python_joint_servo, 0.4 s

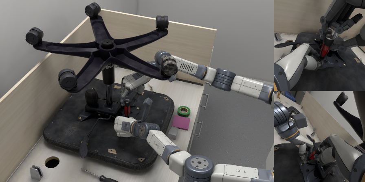R joints 79 23 -48 51 84 -62 -31, 648 -88 222, 20 23 -95, 64 70 31, 12, tips 17 29 124, 15 67 125, 7 45 68, -10 42 61, -22 41 55. L joints 85 10 -103 55 67 -21 92, 650 -85 121, 13 -72 -68, -98 -17 0, 0, tips 15 -39 124, 17 -55 126, 6 -44 68, -10 -41 62, -21 -40 56. Torso joints 481. Camera 344 779 1033, 23 -74 -63, -95 -32 3
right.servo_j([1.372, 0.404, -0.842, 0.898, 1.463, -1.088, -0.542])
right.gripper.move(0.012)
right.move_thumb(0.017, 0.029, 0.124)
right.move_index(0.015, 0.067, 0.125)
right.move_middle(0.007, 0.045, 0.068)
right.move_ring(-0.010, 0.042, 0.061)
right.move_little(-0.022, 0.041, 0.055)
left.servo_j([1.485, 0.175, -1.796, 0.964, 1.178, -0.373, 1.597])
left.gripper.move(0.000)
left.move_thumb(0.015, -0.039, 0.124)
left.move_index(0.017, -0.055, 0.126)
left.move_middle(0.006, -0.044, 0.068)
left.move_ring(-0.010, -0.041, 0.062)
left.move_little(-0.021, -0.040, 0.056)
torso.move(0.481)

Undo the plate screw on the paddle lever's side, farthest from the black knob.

right.gripper.move(0.000)
right.move_thumb(0.014, 0.042, 0.121)
right.move_index(0.018, 0.053, 0.122)
right.move_little(-0.022, 0.041, 0.056)
left.servo_j([1.485, 0.174, -1.796, 0.957, 1.189, -0.372, 1.586])
left.move_thumb(0.015, -0.044, 0.123)
left.move_index(0.017, -0.050, 0.125)
left.move_middle(0.006, -0.044, 0.069)
left.move_ring(-0.010, -0.041, 0.061)
left.move_little(-0.021, -0.040, 0.055)
